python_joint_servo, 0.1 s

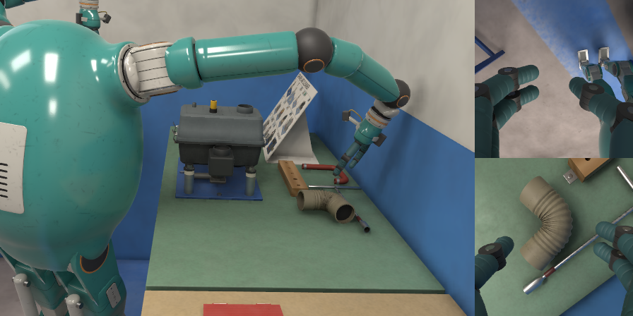R joints 94 88 -127 54 -24 78 148, 405 -581 144, 4 42 -91, 100 -9 0, 81, tips 0 -50 145, 12 49 147, -12 49 147. L joints 96 79 -61 108 -71 105 -50, 402 276 335, 1 4 -100, -25 -97 -4, 30, tips 0 24 146, 12 -23 146, -12 -23 146. Torso joints 486. Base. Camera -873 -826 572, 87 38 -32, 42 -90 7
right.servo_j([1.640, 1.532, -2.222, 0.941, -0.415, 1.357, 2.577])
right.gripper.move(0.081)
right.move_thumb(0.000, -0.050, 0.145)
right.move_index(0.012, 0.049, 0.147)
right.move_middle(-0.012, 0.049, 0.147)
left.servo_j([1.683, 1.373, -1.066, 1.885, -1.246, 1.837, -0.877])
left.gripper.move(0.030)
left.move_thumb(0.000, 0.024, 0.146)
left.move_index(0.012, -0.023, 0.146)
left.move_middle(-0.012, -0.023, 0.146)
torso.move(0.486)
base.move(0.000, 0.000, 0.000)

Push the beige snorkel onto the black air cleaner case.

right.servo_j([1.508, 1.476, -2.197, 0.908, -0.344, 1.282, 2.536])
right.gripper.move(0.082)
right.move_index(0.012, 0.049, 0.146)
left.servo_j([1.682, 1.374, -1.066, 1.886, -1.246, 1.837, -0.877])
left.move_middle(-0.012, -0.024, 0.146)
